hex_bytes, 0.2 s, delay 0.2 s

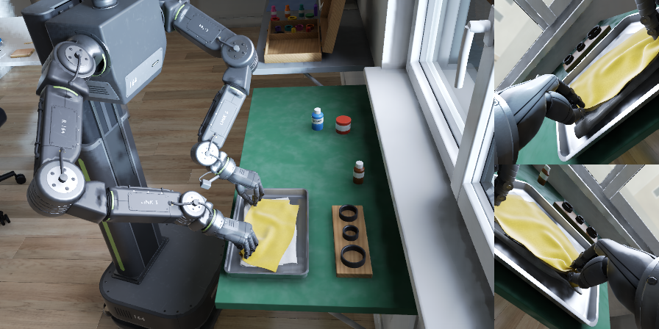R -77 868 789, 17 98 -1, 98 -17 -4, 0, tips 14 31 104, 18 44 106, 4 45 105, -11 40 102, -24 41 92. L -57 869 963, 17 99 -3, -97 17 17, 0, tips 13 -32 103, 18 -43 105, 4 -43 104, -11 -40 102, -23 -41 92. Base. Camera 901, -5 61 79, 100 9 0

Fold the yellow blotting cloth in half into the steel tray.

8008008008008008009047FA7ED7FA7FA7D77F07F981380080F8237FA8098277FE80080080080080080092380380F7F38047D37F08007C27F980F7E67FA80B81F7FF800800800
